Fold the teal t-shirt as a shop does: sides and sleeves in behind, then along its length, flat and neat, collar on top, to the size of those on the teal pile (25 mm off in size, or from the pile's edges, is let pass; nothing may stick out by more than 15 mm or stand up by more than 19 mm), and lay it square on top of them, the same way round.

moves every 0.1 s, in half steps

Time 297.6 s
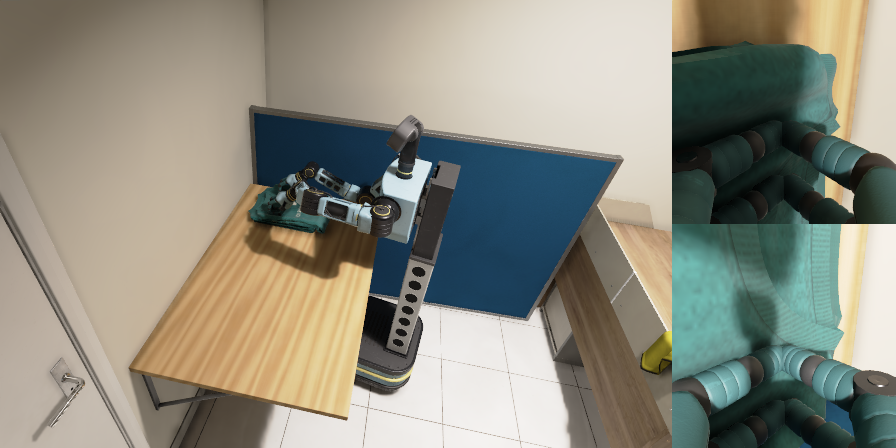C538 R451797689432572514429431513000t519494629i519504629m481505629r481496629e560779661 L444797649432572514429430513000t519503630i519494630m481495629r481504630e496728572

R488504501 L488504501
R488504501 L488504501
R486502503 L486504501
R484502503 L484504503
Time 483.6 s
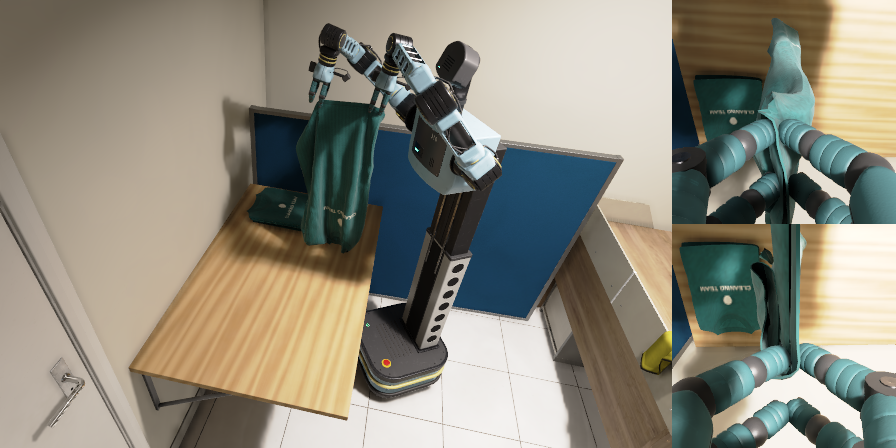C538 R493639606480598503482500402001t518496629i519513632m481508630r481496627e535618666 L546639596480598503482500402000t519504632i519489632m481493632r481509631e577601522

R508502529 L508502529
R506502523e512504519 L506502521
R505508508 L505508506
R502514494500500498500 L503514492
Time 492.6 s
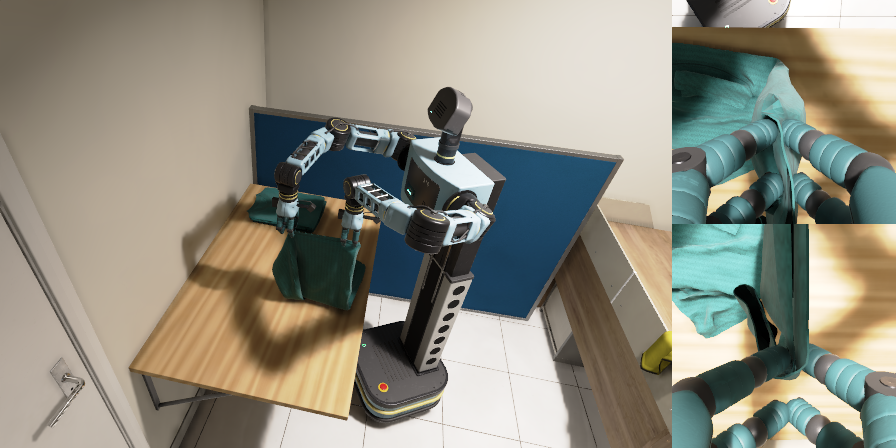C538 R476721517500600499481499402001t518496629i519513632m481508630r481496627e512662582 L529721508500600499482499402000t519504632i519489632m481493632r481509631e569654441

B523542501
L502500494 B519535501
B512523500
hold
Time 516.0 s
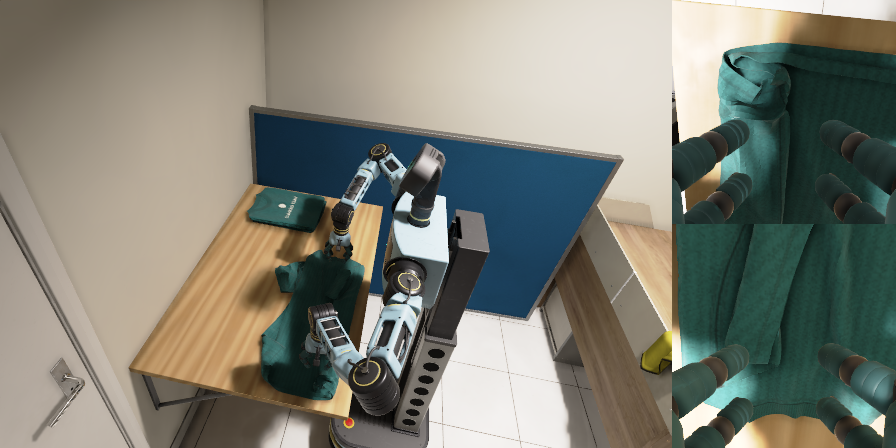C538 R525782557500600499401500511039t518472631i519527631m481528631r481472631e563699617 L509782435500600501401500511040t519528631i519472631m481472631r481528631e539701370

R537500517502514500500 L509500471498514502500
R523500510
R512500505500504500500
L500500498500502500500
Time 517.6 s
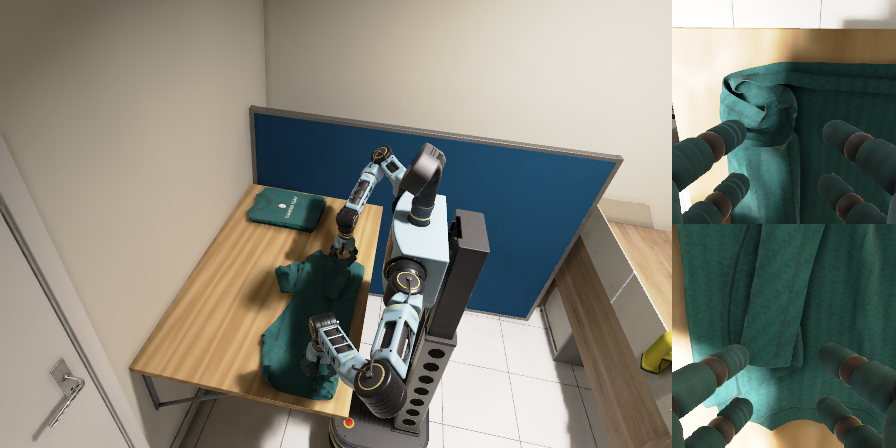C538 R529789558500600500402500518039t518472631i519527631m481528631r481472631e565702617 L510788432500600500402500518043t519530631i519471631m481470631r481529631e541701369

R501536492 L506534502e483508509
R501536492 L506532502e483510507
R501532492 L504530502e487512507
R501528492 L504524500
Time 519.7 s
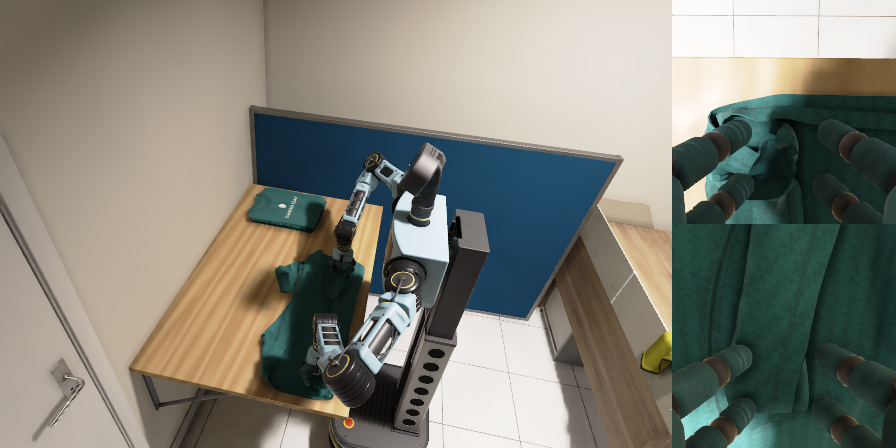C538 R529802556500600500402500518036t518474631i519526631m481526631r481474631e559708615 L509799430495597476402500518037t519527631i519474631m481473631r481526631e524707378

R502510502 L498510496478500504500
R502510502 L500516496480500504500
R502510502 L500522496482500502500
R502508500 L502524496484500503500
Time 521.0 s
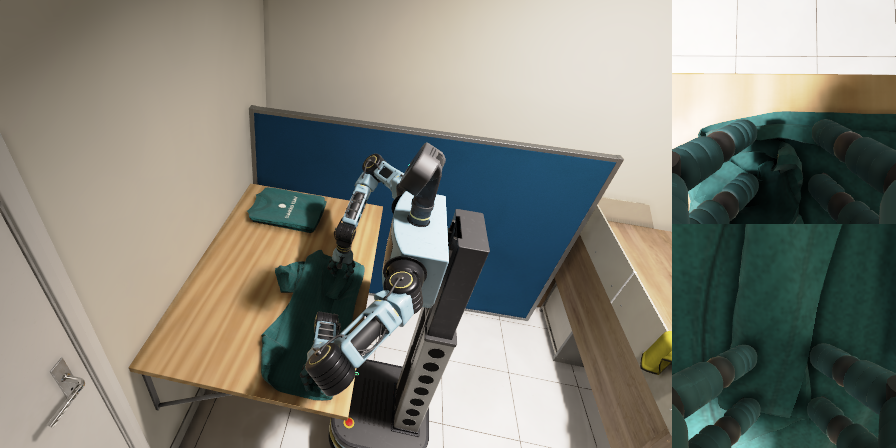C538 R529805556500600500402500518029t518477631i519522631m481522631r481478631e558709614 L509805428492591459402500518030t519523631i519477631m481477631r481523631e515713387

Rt500504500i500495500m500495500r500505500 Lt500495500i500505500m500505500r500495500
Rt500504500i500495500m500495500 Lt500495500i500505500r500496500
Rt500504500m500495500r500504500 Lt500495500m500504500r500496500
Rt500504500i500495500m500495500r500504500 Lt500495500i500505500m500504500r500496500
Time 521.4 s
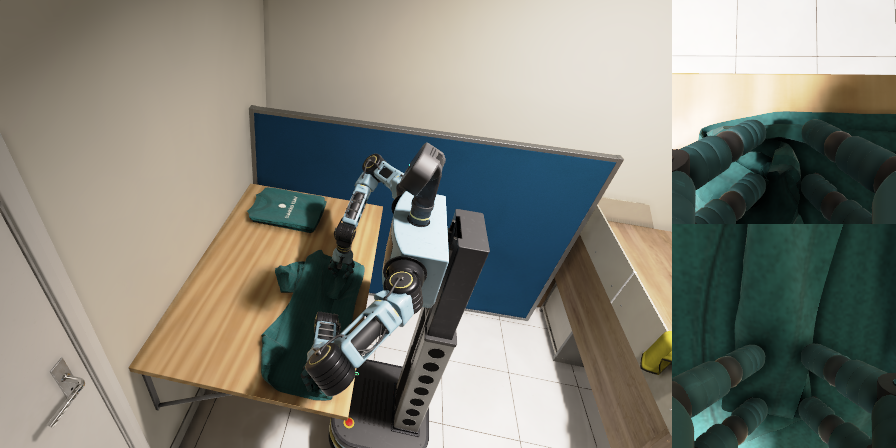C538 R529805556500600500402500518019t518482631i519517631m481516631r481482631e558709614 L509805428492591459402500518019t519517631i519482631m481481631r481518631e515713387

Rt500504500i500495500m500495500r500504500 Lt500495500i500505500m500504500r500496500
Rt500504500m500495500r500504500 Lt500495500m500504500r500496500
Rt500504500i500495500m500495500r500504500 Lt500495500i500505500m500504500r500496500
Rt500504500i500495500m500495500r500504500 Lt500495500i500505500m500504500r500496500
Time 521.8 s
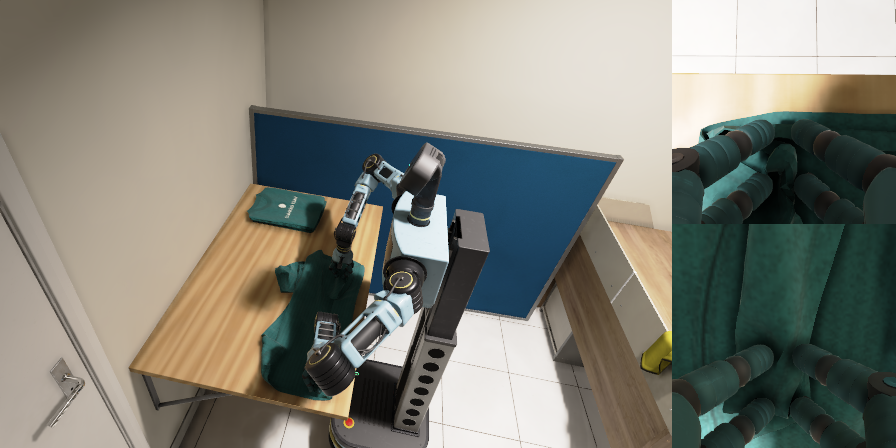C538 R529805556500600500402500518009t518487631i519512631m481511631r481487631e558709614 L509805428492591459402500518007t519511631i519487631m481486631r481514631e515713387

Rt500504500m500495500r500504500 Lt500495500m500504500r500496500
Rt500504500i500495500m500495500r500504500 Lt500495500i500505500m500504500r500496500
Rt500504500i500495500m500495500r500504500 Lt500495500i500505500m500504500r500496500
Rt500504500i500495500m500495500r500505500 Lt500495500i500505500m500505500r500495500
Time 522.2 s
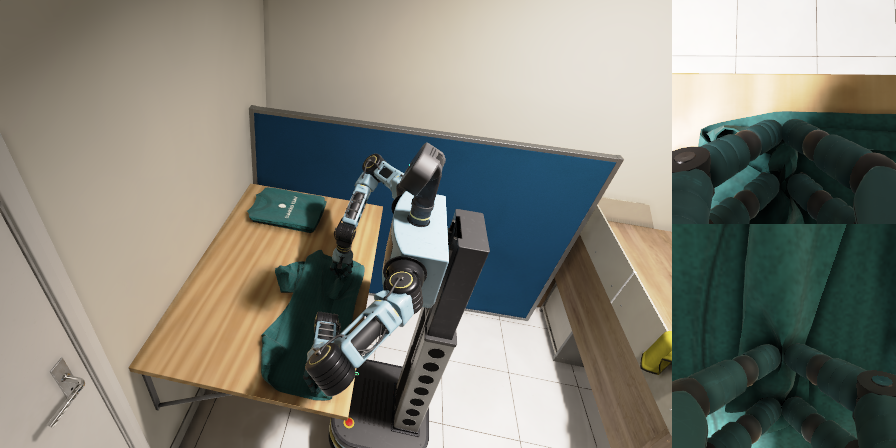C538 R529805556500600500402500518001t518491631i519508631m481506631r481490631e558709614 L509805428492591459402500518000t519506632i519492631m481490631r481509631e515713387

Rt500505500i500495500m500495500r500505500 Lt500494500i500505500m500499500r500495500
Rt500506500i500494500m500494500r500506500 Li500506499r500495500
Rt500505499i500492499m500494499r500507499 Li500508499r500495500
Rt500502498i500497498r500508498 Lr500495500
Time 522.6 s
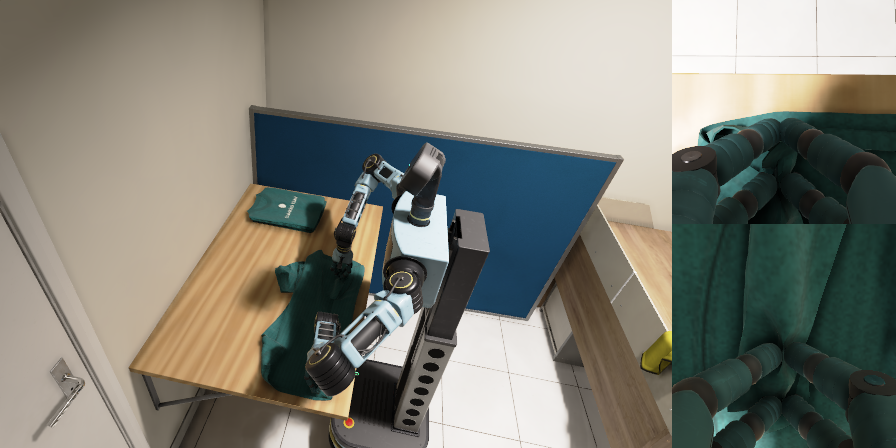C538 R529805556500600500402500518000t518491633i519508634m481506633r481491633e558709614 L509805428492591459402500518000t519504633i519492633m481488631r481505632e515713387

Rt500510496i500487494m500487494r500512495 Lt500495498i500505498m500501500r500498500
Rt500522489i500470482m500470481r500529483 Lt500488493i500517491m500514494r500488493
Rt500531480i500458467m500458465r500541467 Lt500478486i500531479m500529484r500474482
Rt500533477i500455461m500455459r500544462 Lt499470478i500543465m500541470r500462468
Lt499469477i500544461m500542467r500460464
Lm500542467
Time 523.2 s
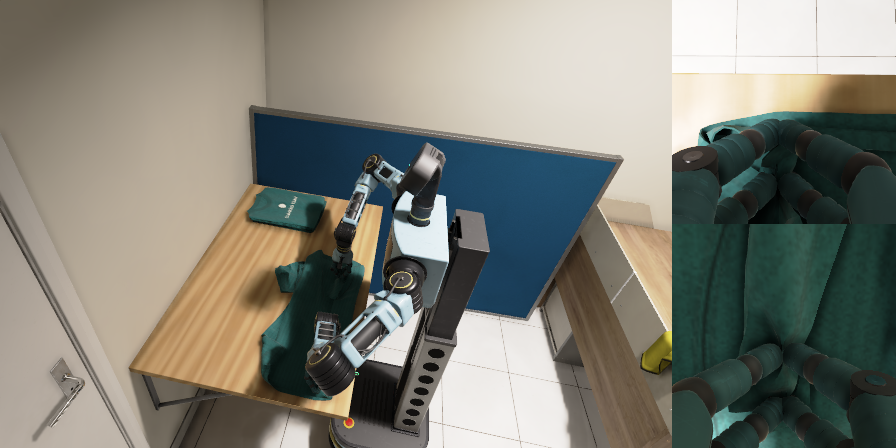C538 R529805556500600500402500518000t518492632i519507633m481503632r481494632e558709614 L509805428492591459402500518000t518502631i519493633m481489631r481504631e515713387

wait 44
R498496500 L500496498
R496494500 L500494496
R492490501 L499490494
R492486501 L499490492
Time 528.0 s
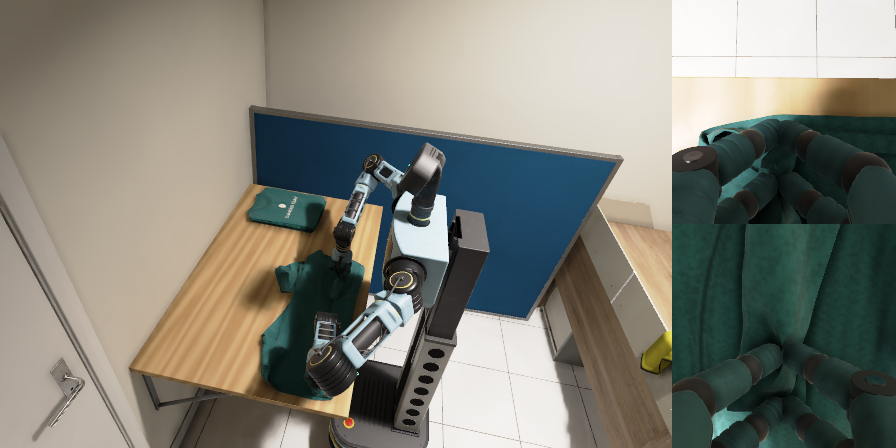C538 R528804557500600500402500518000t518492632i519507633m481503632r481494632e558709614 L508804428492591459402500518000t518502631i519493633m481489631r481504631e516713386

R490484503 L497488492
R488482503 L497486492
R486482503 L497484492
R488482503 L497484492
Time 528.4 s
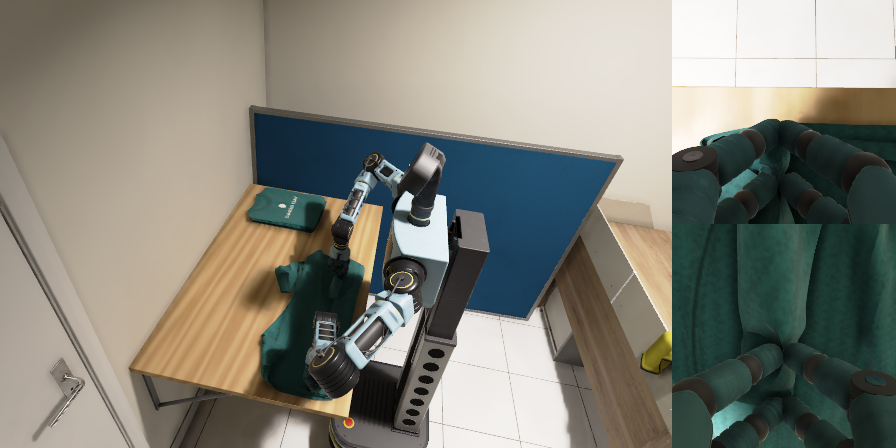C538 R525801557500600500402500518000t518492632i519507633m481503632r481494632e558708615 L508801426492591459402500518000t518502631i519493633m481489631r481504631e517711384

R488482503 L497486490
R490484501 L497488492
R490486501 L499488492
R494488501 L499490494
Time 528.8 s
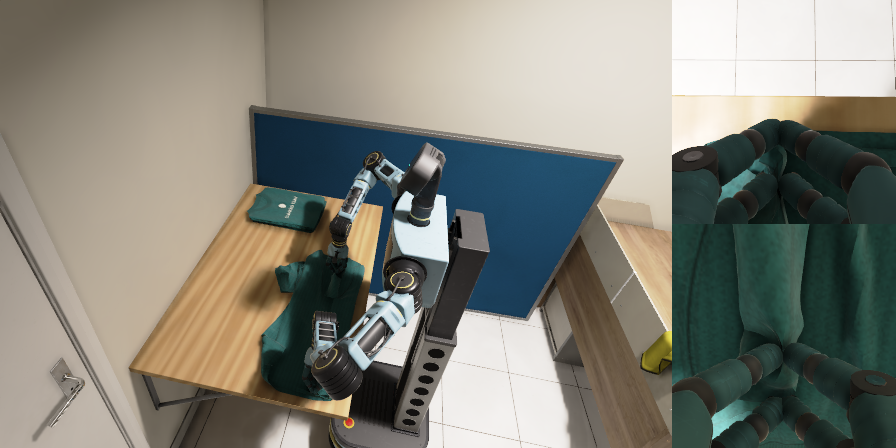C538 R523798557500600500402500518000t518492632i519507633m481503632r481494632e558707615 L507799425492591459402500518000t518502631i519493633m481489631r481504631e518710383

R496492502
hold
hold
hold
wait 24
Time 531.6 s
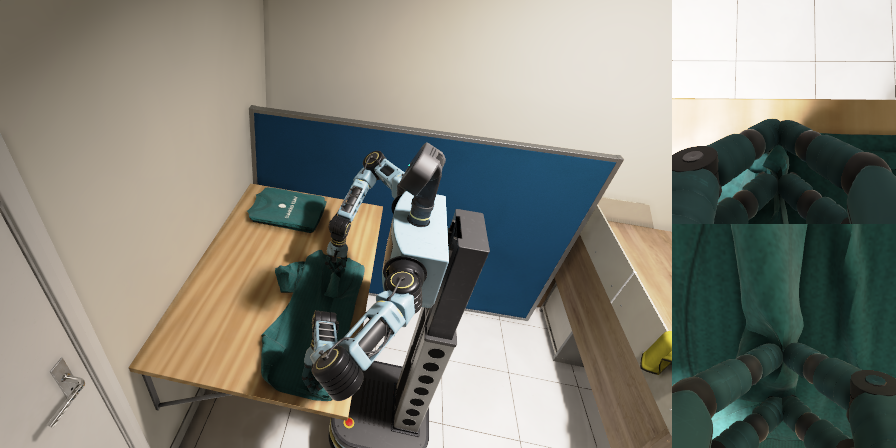C538 R523797557500600500402500518000t518492632i519507633m481503632r481494632e558706615 L507799425492591459402500518000t518502631i519493633m481489631r481504631e519710382

hold
Lr500461465
hold
hold
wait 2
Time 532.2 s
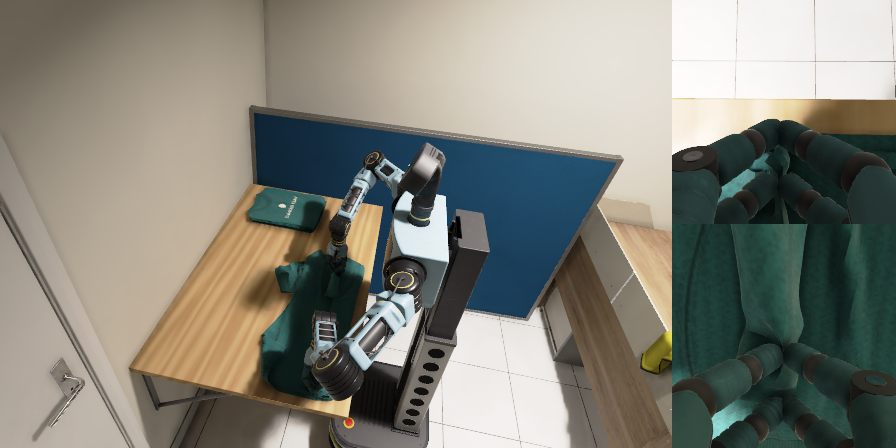C538 R523797557500600500402500518000t518492632i519507633m481503632r481494632e558706615 L507799425492591459402500518000t518502631i519493633m481489631r481503631e519710382

hold
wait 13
R498498500 L500498498
R492496497500498500500 L498500498
R486496497500494500500 L496500496
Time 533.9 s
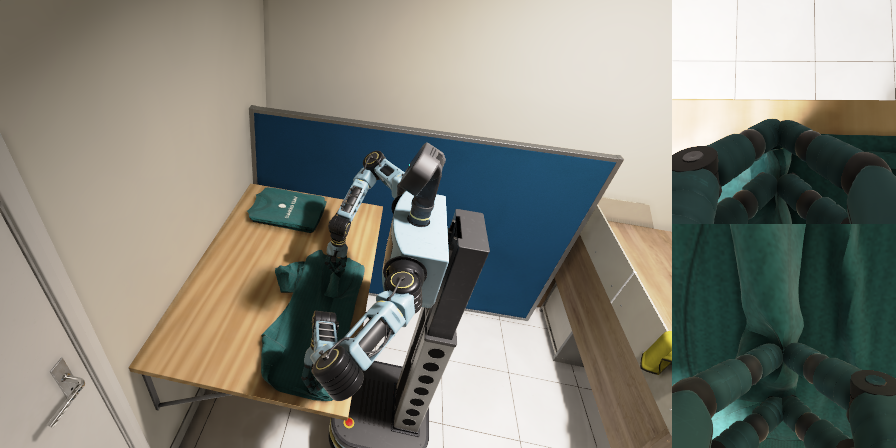C538 R522797557500600500402500517000t518492632i519507633m481503632r481494632e558706615 L506799424492591459402500518000t518502631i519493633m481488631r481503631e519710382

R482494496500492500500 L494500496
R478494496500492500500 L492500495
R476494496500492500500 L492500495
R474496494500492500500e475494490 L492500495
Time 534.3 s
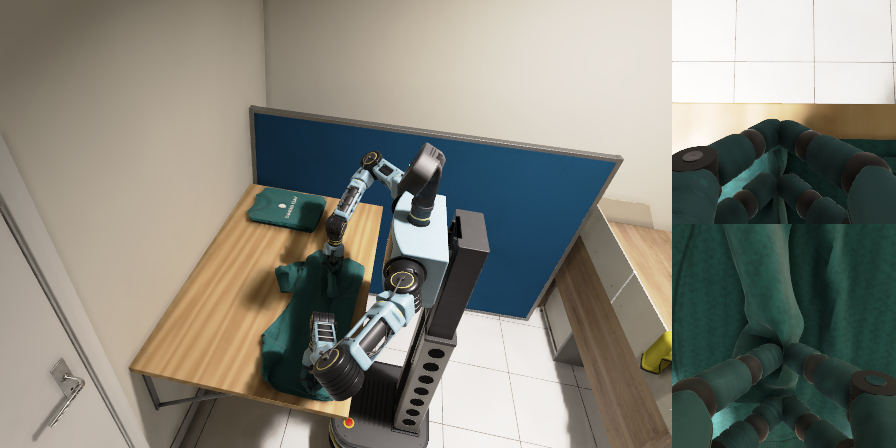C538 R519796557500600500401500513000t518492632i519507633m481503632r481494632e555706614 L505799424492591459402500518000t518502631i519493633m481488631r481503631e519709382

R474498494500492500500e475494490 L492502495
R472498494500490502500e475492490 L490502495
R472498494500490502500e479498490 L490502497
R470498493500490502500e477500488 L490502499
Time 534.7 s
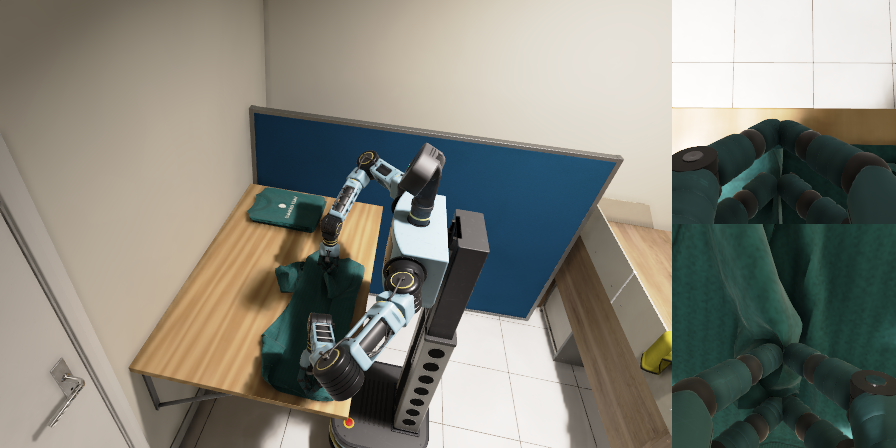C538 R514796556500600500400500507000t518492632i519507633m481503632r481494632e551705612 L503799423492591459402500518000t518502631i519493633m481488631r481503631e519709382

R473500492500490500500 L492504499
R472504494500490500500 L492506499
R473506492500490500500 L492506499
R475508492500490500500 L492506501
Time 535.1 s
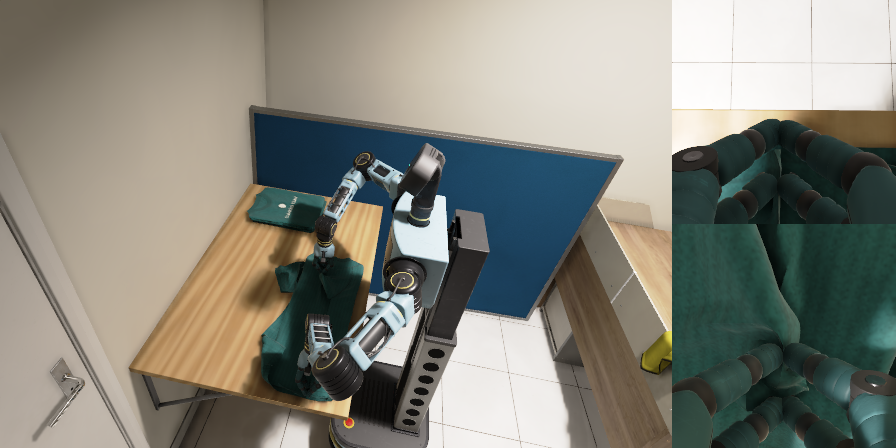C538 R509797554500600500400500501000t518492632i519507633m481503632r481494632e547705610 L502800423492591459402500518000t518502631i519493633m481488631r481503631e519710382

R477510492500490500500t500533477 L492506501
R478514494500492502500 L492506501
R479514492500492502500 L494506499
R480514494500494502500 L496506500
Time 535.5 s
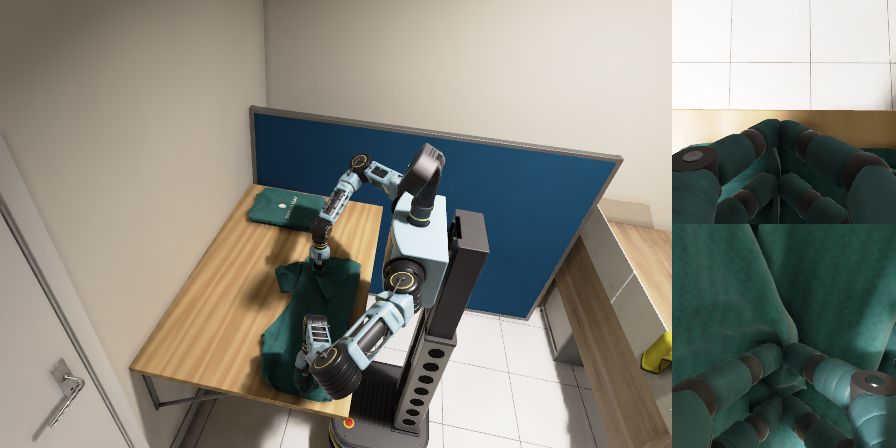C538 R504799553500600500400500496000t518492632i519507633m481503632r481494632e544707607 L500801423492591459402500518000t518502631i519493633m481488631r481503631e518710383

R484514495500492500500 L496506500
R488514495 L496506502
R490512495500496500500 L496506502
R494506498
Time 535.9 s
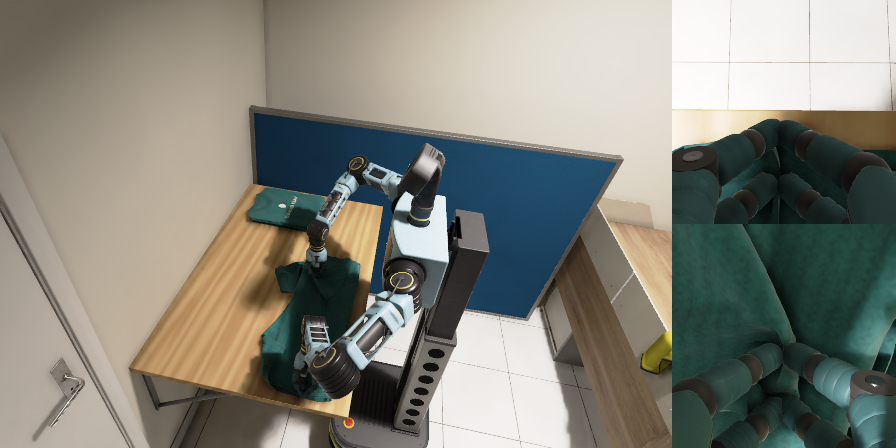C538 R502801552500600500400500493000t518492632i519507633m481503632r481494632e541708605 L499803423492591459402500518000t518502631i519493633m481489631r481503631e517710384

hold
R500500500
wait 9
R500500502500498500500 L498498500
L496498502
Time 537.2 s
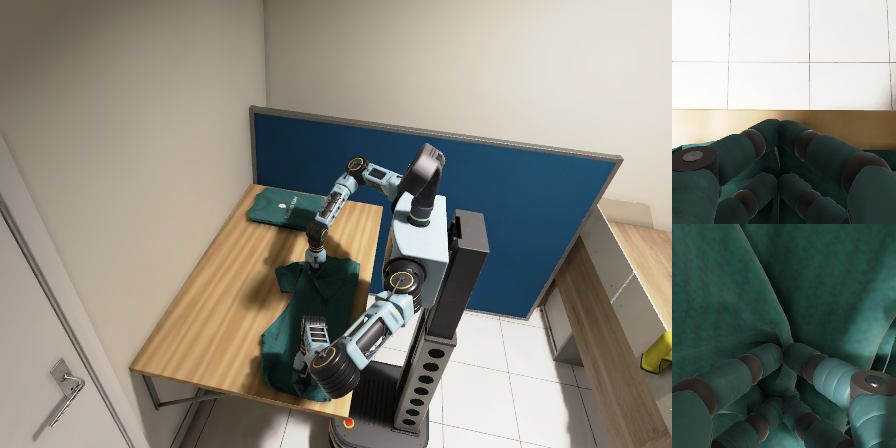C538 R501802552500600500400500492000t518492632i519507633m481503632r481494632e541708605 L499803423492591459402500518000t518502631i519493633m481489631r481503631e517711384

R498502502500496500500 L492498503
R496502502500496500500 L488500503
R496504504500494500500 L486500503
R494504503 L484500503
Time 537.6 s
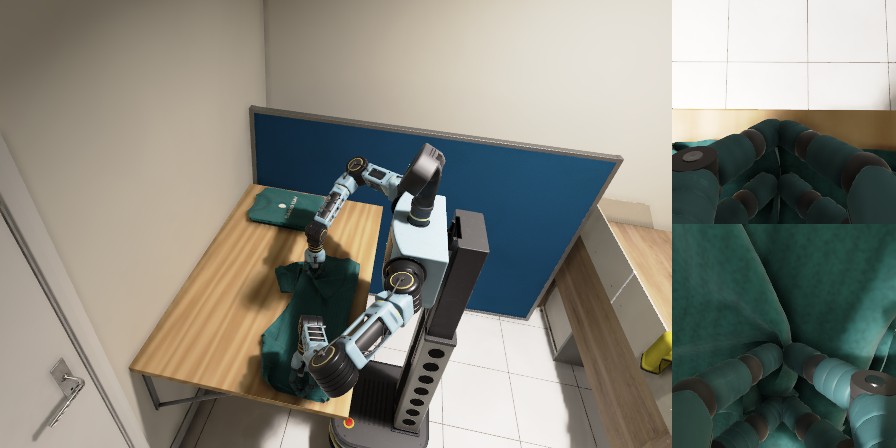C538 R500802552500600500401500490000t518492632i519507633m481503632r481494632e540708605 L496803424492591459402500518000t518502631i519493633m481489631r481503631e516711384

R494504503500494500500 L484500503e487496513
R494504503 L484500503
R496504504500494500500 L484502505
R496506504 L484502505
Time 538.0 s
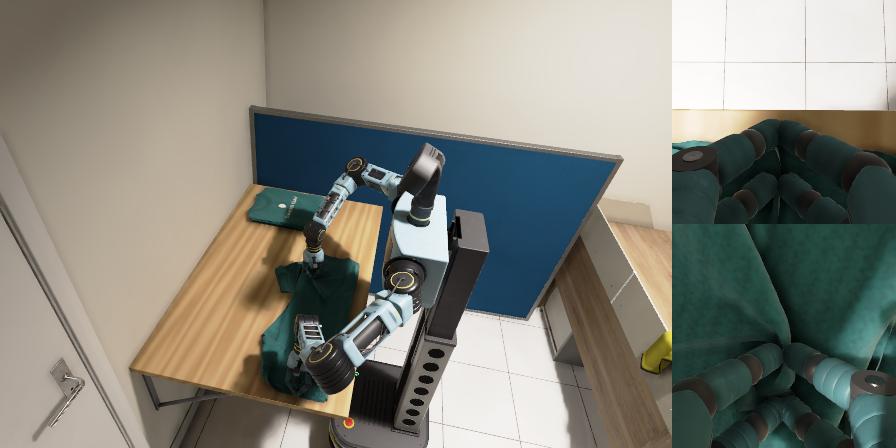C538 R499803553500600500401500487000t518492632i519507633m481503632r481494632e540709604 L493803424492591459402500518000t518502631i519493633m481489631r481503631e515710386

R496504504500496500500 L484504503
R496504504500496500500 L488504503
R496502504 L490506501
R498502502500496502500 L492506501
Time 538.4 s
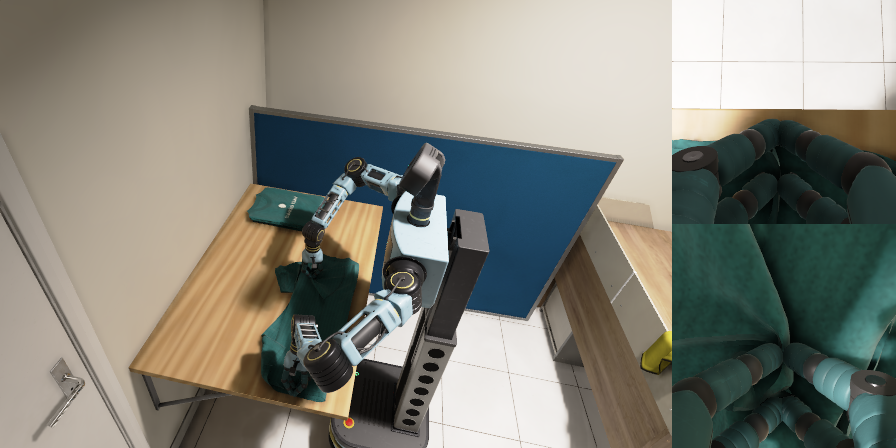C538 R498804554500600500401500484000t518492632i519507633m481503632r481494632e539709604 L491804425492591459402500518000t518502631i519493633m481489631r481503631e513710387

hold
R500500500
R500500500500500500500
hold
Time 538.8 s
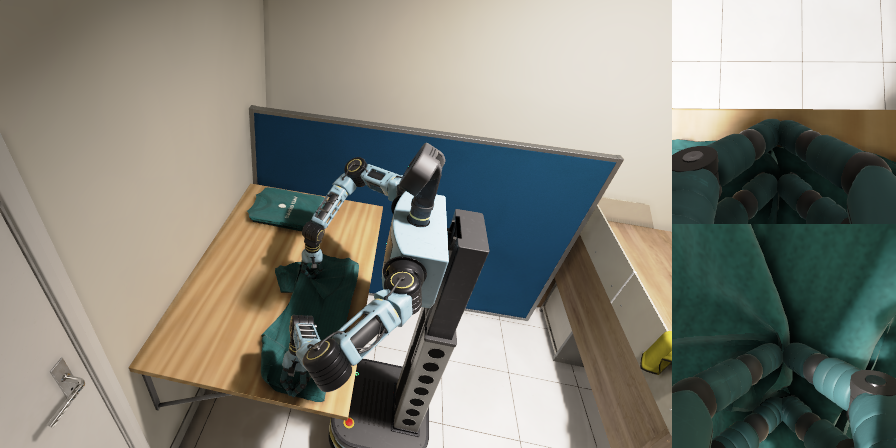C538 R497804554500600500401500483000t518492632i519507633m481503632r481494632e539709604 L490805425492591459402500518000t518502631i519493633m481489631r481503631e513711388

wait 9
Rm500458461r500541464 Li500544462
Rt500523485i500466474m500468474r500531476 Lt500481486i500534474m500533478r500471477
Rt500500496i500494493m500497493r500504494 Lt500506497i500506493m500507495r500499495
Rt500480499i500520498m500523499r500479499 Lt500524500i500480498m500484500r500523500
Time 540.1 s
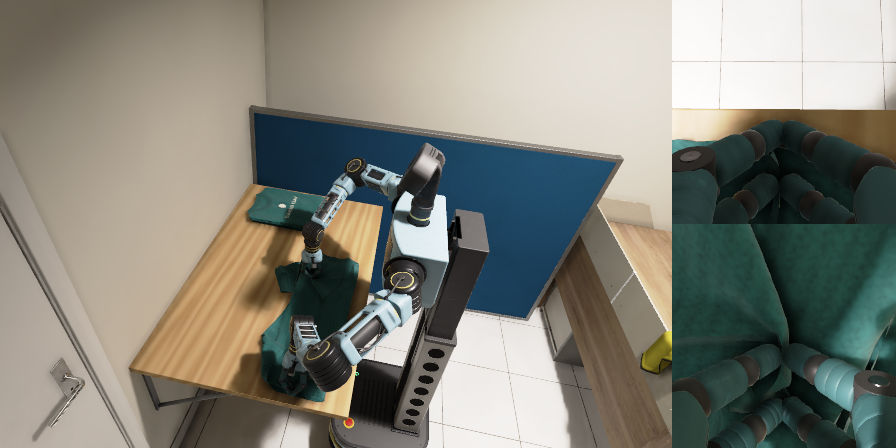C538 R497804554500600500401500483001t518490630i519507630m481505630r481493630e539709604 L490805425492591459402500518000t518507630i519494630m481489630r481506630e513711388

Rt500477500i500526499m500527500r500475500 Li500475500m500479501r500528501
Rt500478501i500526501 Lt500521501m500478501r500527501
Rt500491500i500513500 Lm500489500r500513500
Rt500498500i500504500 Lr500504500
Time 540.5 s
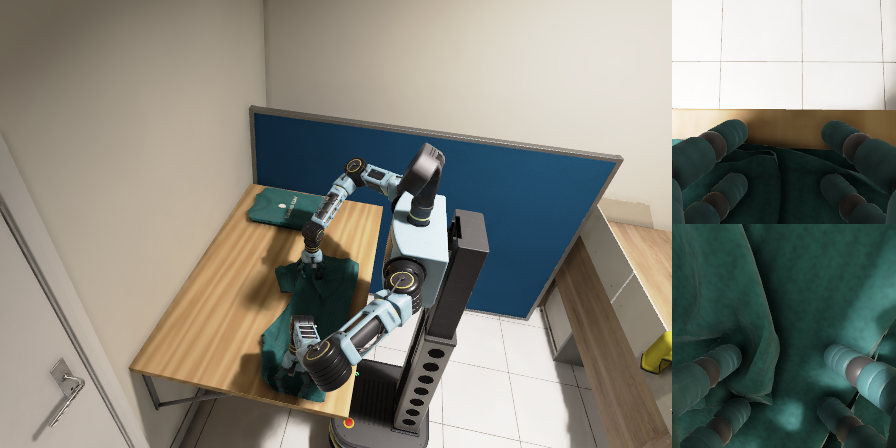C538 R497804554500600500401500483048t518468631i519532631m481529631r481470631e539709604 L490805425492591459402500518043t518530631i519470631m481469631r481532631e513711388

Rt500501500 Lt500502500
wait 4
R502498500 L502496500
R502496500
R502494500 L502494500
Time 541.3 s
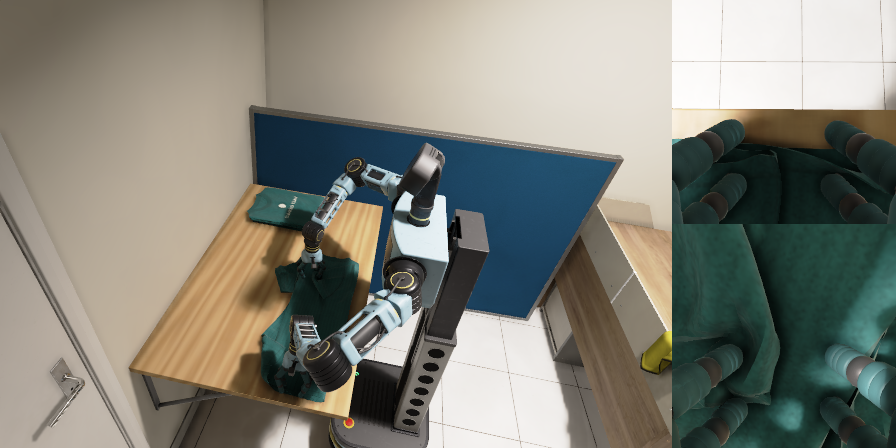C538 R497804554500600500401500483047t518469631i519532631m481531631r481469631e539709604 L490804425492591459402500518046t518531631i519469631m481468631r481531631e513711388

R502492500 L502494500
R502492500 L502492500
L502492500
R502496500
